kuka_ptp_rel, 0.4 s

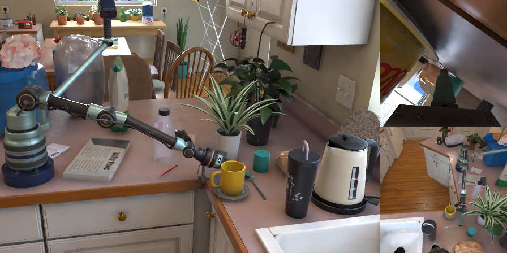R joints -33 99 19 -4 -33, 653 432 20, 76 51 -40, -64 57 -50, 0. Camera 1172 -802 743, -49 79 -38, 84 54 2

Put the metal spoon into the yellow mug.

PTP_REL {A1 -1.66, A2 -8.95, A3 14.27, A4 -2.37, A5 -0.17}
